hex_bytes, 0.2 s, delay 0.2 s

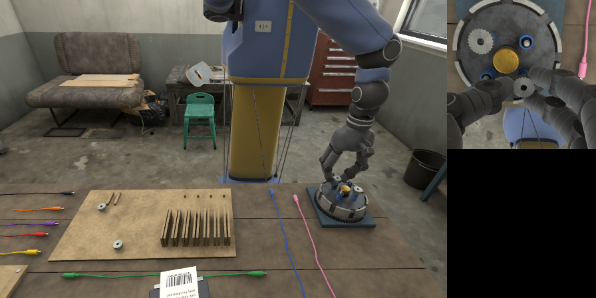R 358 465 534, 1 100 -1, -100 1 4, 11, tips 0 -18 177, 15 17 178, -15 13 178. Base. Camera 579, 1 57 82, 100 -1 0

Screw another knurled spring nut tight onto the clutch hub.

8158028057FD7FFCDDFFF800800800800800800800800800800800800
